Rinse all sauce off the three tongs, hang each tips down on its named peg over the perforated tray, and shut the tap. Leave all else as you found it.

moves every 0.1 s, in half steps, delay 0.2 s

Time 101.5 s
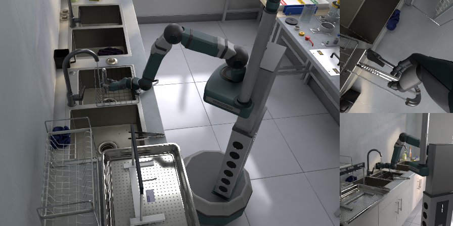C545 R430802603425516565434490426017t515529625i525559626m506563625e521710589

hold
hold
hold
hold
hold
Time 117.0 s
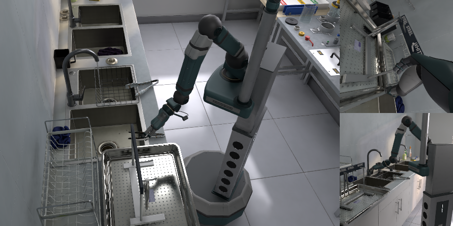C545 R494796504454589497448470420051t515514625i524579625m507580625e555674547

R444510560476550465500
R447510563475550467500
R449512566475550469500
R451512566474552471500
R452512569474552471500
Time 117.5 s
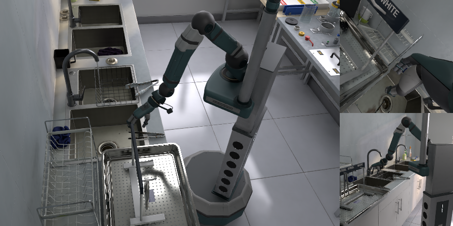C545 R482800518481598491413478455051t515514625i524579625m507580625e549674556

R459512566477548476500
R468510556482540481500
R480506540487528486500
R491502520
hold
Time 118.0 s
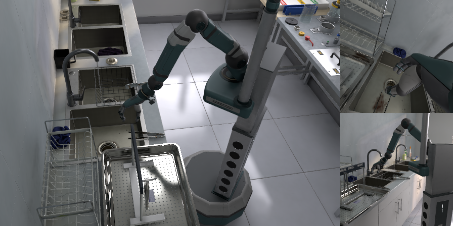C545 R471803534498596472400499504051t515514625i524579625m507580625e543677564

R500500502500500500500
R500500502
hold
hold
hold
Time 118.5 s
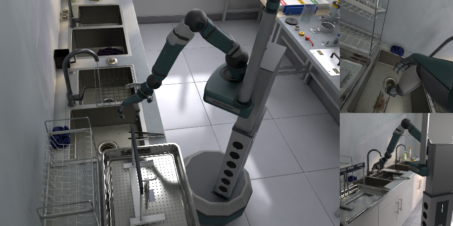C545 R470803536498596471400500508051t515514625i524579625m507580625e542677565

hold
hold
hold
hold
hold
